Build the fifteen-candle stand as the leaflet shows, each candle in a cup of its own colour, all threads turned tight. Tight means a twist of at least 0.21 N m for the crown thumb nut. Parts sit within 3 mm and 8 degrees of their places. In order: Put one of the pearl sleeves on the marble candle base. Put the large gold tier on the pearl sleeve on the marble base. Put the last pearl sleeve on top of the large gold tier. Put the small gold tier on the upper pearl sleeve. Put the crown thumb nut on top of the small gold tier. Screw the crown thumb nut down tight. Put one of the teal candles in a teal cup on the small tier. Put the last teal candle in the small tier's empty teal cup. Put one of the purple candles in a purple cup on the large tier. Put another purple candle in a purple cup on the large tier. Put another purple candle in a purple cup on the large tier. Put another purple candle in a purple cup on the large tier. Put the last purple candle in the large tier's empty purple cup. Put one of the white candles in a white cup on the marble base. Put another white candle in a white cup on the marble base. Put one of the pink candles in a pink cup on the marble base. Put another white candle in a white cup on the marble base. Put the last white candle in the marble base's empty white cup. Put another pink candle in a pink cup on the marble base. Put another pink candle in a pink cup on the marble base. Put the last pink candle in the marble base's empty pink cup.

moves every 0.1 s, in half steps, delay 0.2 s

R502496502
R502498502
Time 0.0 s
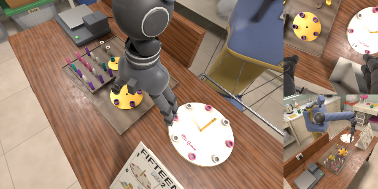C560 R500591297500600500588500452152t500408677i515590678m485590678e489486404

Re495500497
Re493494495
Re490488494
Re489486494
Re489486494
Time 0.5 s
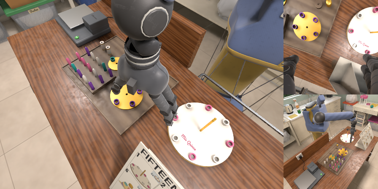C560 R500591297500600500588500452152t500408677i515590678m485590678e489483404

Re489486494
Re491488496
R504496501e493492497
hold
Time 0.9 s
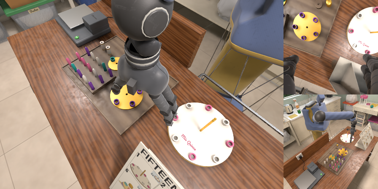C560 R500591297500600500588500452152t500408677i515590678m485590678e487479402

hold
hold
R504494499
R505496495 B500500499
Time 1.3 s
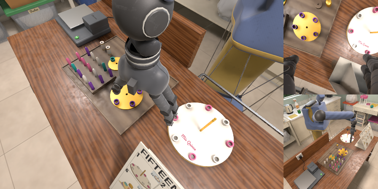C560 R500591297500600500588500452152t500408677i515590678m485590678e487479402

R508496492500498500500 B500500497
R510496490 B500500495
R513496485500498500500 B500500493
R517496482500496500500 B500500491
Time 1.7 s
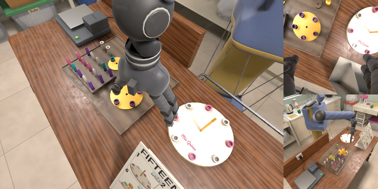C560 R501591297500600500588500452152t500408677i515590678m485590678e487478402

R520498479500496500500 B500500490
R521498475500496500500 B500500489
R522498471500494500500 B500500487
R526496468498494500500 B500500485
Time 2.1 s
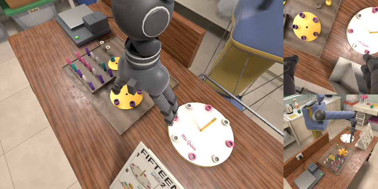C560 R501591297500600500588500452152t500408677i515590678m485590678e488477402

R527496463498494500500e510492461 B500500484
R528496461500494500500 B500500483
R532496458500492500500 B500500482
R534498458498492500500 B500500481
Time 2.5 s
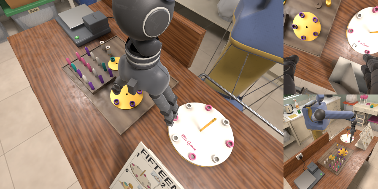C560 R500591297500600500588500452152t500408677i515590678m485590678e491475402

R535496453498492500500 B500500479
R536496451500492500500e515496448 B500500478
R536496451500492500500e517494445 B500500478
R538498449500490500500e515496448 B500500478
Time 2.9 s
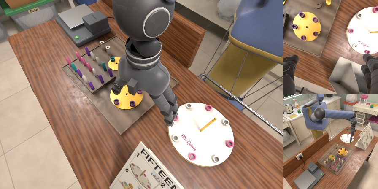C560 R500591297500600500588500452152t500408677i515590678m485590678e493474402

R540498448498490500500e513500448 B500500477
R541498446498490500500e515500446 B500500476
R541496446500490500500 B500500475
R539496446500490500500 B500500476
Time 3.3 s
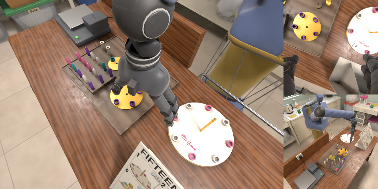C560 R500591297500600500588500452152t500408677i515590678m485590678e497472402

R539496444498490500500 B500500476
R541498444498492500500 B500500475
R541498446500492500500e517500445 B500500475
R541496446500490500500e519498445 B500500476
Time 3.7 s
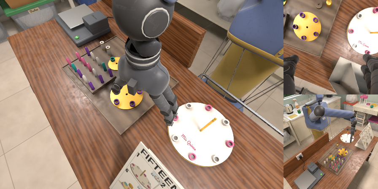C560 R500591297500600500588500452152t500408677i515590678m485590678e500472402

R541496446498490500500e517500447 B500500476
R539498446498490500500 B500500477
R536498449500492500500 B500500478
R536498451500492500500 B500500478
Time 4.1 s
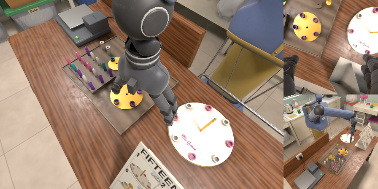C560 R500591297500600500588500452152t500408677i515590678m485590678e504471403

R534496451500492500500 B500500478
R533496456498492500500e515502456 B500500480
R533496456498492500500e515500458 B500500481
R530496461500492500500 B500500482
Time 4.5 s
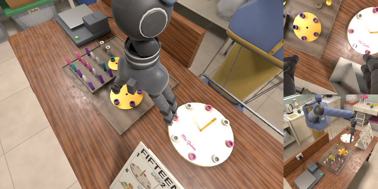C560 R500591297500600500587500451152t500408677i515590678m485590678e507471403

R528498461500494500500 B500500483
R525500466500494500500 B500500485
R524498468500494500500 B500500486
R522498471498496500500 B500500487
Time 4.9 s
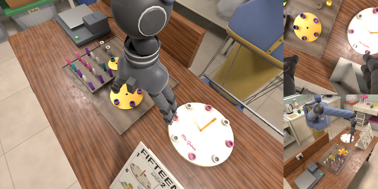C560 R500591297500600500587500451152t500408677i515590678m485590678e509471403

R521498475498496500500 B500500489
R518496480500496500500 B500500491
R514496480500496500500 B500500492
R511496485 B500500494
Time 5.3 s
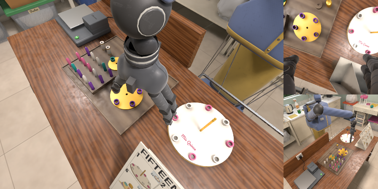C560 R500591298500600500587500451152t500408677i515590678m485590678e511472403

R508498490e505500487 B500500496
R507498494 B500500497
hold
R504496499
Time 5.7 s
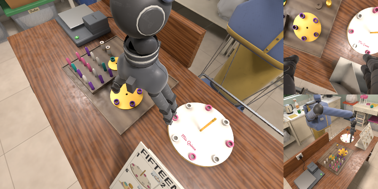C560 R500591298500600500587500451152t500408677i515590678m485590678e512471404

hold
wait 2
R499500506
R495502515500498500500t500504500i500496500m500496500
R493504524t500512500i500488500m500488500
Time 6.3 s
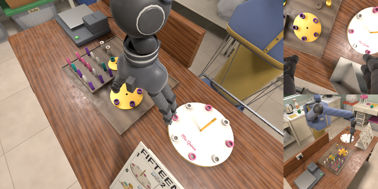C560 R500591298500600500587500451152t500408677i515590678m485590678e512471404

R490504529500496500500i500489500m500489500
R485506536500496500500t500510499i500490499m500490499
R484510540500496500500t500507499i500490499m500490499
R483512545500494500500t500506500i500489500m500489500
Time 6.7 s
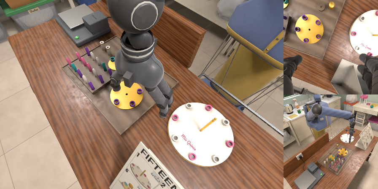C560 R497592304500600499588500453136t500420677i515578679m485578679e509472410

R481510545t500506500i500488500m500488500e491500533
R481508545500496502500t500507500i500488500m500488500e493500532
R483508545500494502500t500508500i500488500m500488500e489506533
R484512547500494500500t500508500i500488500m500488500e487508536
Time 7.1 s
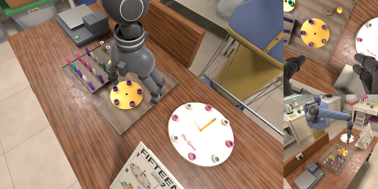C560 R493595313500600499590500456113t500428677i515564678m485564678e507471419

R481510545500494500500t500508500i500488500m500488500
R481510545502494500500t500509500i500488500m500488500
R481510545502496500500t500509500i500488500m500488500
R483510545500496500500t500510500i500488500m500488500e478524542
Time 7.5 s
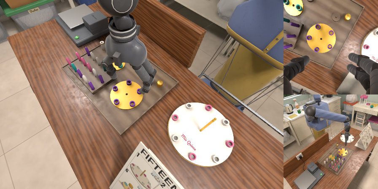C560 R488598323500600499592500460089t500438677i515549678m485549678e505472427

R483508545500494500500t500510500i500488500m500488500e472536549
R481510545500494500500t500512500i500488500m500488500e479532544
R481512545500496502500t500512500i500488500m500488500
R483508545500496502500t500512500i500495500m500495500
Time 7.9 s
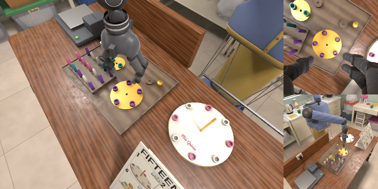C560 R484601334500600499593499464062t500451677i515535678m485535678e501477437

R483508545502494500500t500512500i500495500m500495500
R481512545502494500500t500512500
R481512545500494500500t500502500e487526542
R481510545500494500500t500508498i500491498m500491498e480538549
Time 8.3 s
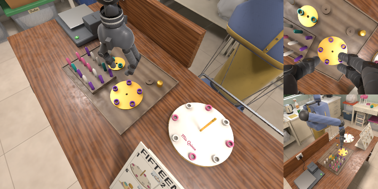C560 R479604344500600500595500468038t500466677i515526678m485526678e500479446

R482510547500496500500t500502500i500499500m500499500e485532544
R481510545500496502500t500509498i500495499m500495499e492520539
R483510545500494502500t500501501i500503501m500503501e498512535
R483508545502494500500t500501501e498512535
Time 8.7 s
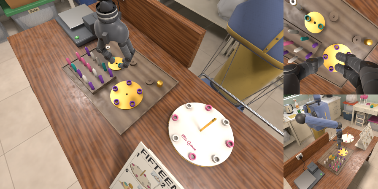C560 R475607354500600499596500471026t500473676i515521677m485521677e497484456

R483508545502496500500t500499501e498514535
R481510545500496500500i500502500m500502500e499512533
R481512545500494500500
R481510545500494502500
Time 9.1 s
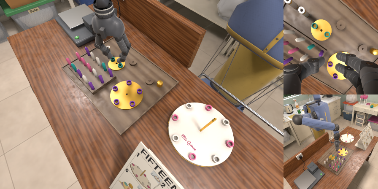C560 R470609364500600500597500475026t500474677i515523678m485523678e497486465

R481508545500494502500
R481508545
R481510545500496500500e496528540
R481510545500494500500e493540543
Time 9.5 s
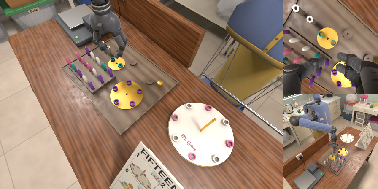C560 R466612374500600500598500480027t500475677i515524678m485524678e498488473

R482510547500494500500e495536542
R481510545500494500500
R483510545502494502500
R483510545502496502500
